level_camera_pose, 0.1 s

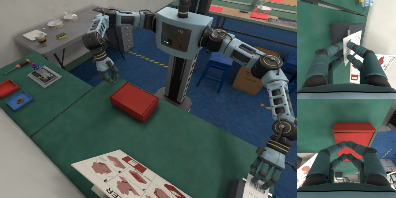R -200 525 551, 24 95 -18, 56 2 83, 0, tips 19 -5 130, 19 8 130, -19 7 131, -19 -6 130. L 416 607 82, -46 57 -68, -32 -82 -48, 2, tips 19 8 131, 19 -11 131, -19 -8 131, -19 9 131. Base. Camera 1489, -1 78 63, 100 1 0
R450631388524595482556502583000t500500500i500500500m500500500r500500500 L604652270454557432468418452002t500500500i500500500m500500500r500500500 B500500500

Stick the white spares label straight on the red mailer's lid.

Rt500502499i500496499m500497499r500503498 L604652270454557432468418452000t500499500i500504501m500504500r500501500
